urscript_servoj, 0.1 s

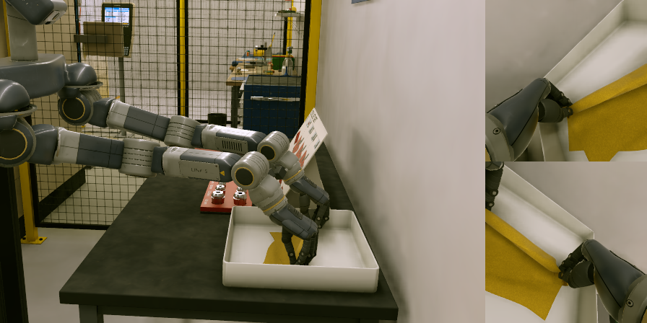R joints -34 75 77 56 -61 -56 -16, 702 -156 35, 0 0 -100, 99 -13 0, 0, tips 15 36 125, 21 49 125, 5 50 127, -12 47 122, -28 49 110. L joints -2 77 -65 27 48 -55 24, 748 45 32, 0 0 -100, -99 12 0, 0, tips 15 -41 125, 21 -52 126, 3 -51 125, -12 -47 122, -28 -49 109. Torso joints 536. Base. Camera 624 -1196 554, -5 96 -27, 100 6 2
servoj([-0.5869, 1.3168, 1.3487, 0.9810, -1.0704, -0.9803, -0.2805]) # right
rq_move(255) # right
set_thumb([0.015, 0.036, 0.125]) # right
set_index([0.021, 0.049, 0.125]) # right
set_middle([0.005, 0.050, 0.127]) # right
set_ring([-0.012, 0.047, 0.122]) # right
set_little([-0.028, 0.049, 0.110]) # right
servoj([-0.0284, 1.3512, -1.1275, 0.4723, 0.8362, -0.9624, 0.4102]) # left
rq_move(255) # left
set_thumb([0.015, -0.041, 0.125]) # left
set_index([0.021, -0.052, 0.126]) # left
set_middle([0.003, -0.051, 0.125]) # left
set_ring([-0.012, -0.047, 0.122]) # left
set_little([-0.028, -0.049, 0.109]) # left
set_torso([0.536])
set_base([0.000, 0.000, 0.0000])

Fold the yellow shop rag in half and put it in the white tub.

servoj([-0.5691, 1.3082, 1.3495, 0.9496, -1.0658, -0.9635, -0.2787]) # right
set_thumb([0.021, 0.077, 0.103]) # right
set_index([0.018, 0.027, 0.113]) # right
set_middle([0.005, 0.036, 0.119]) # right
servoj([-0.0363, 1.3509, -1.1263, 0.4570, 0.8355, -0.9561, 0.4104]) # left
set_thumb([0.021, -0.083, 0.101]) # left
set_index([0.019, -0.027, 0.114]) # left
set_middle([0.005, -0.040, 0.119]) # left
set_ring([-0.012, -0.047, 0.121]) # left
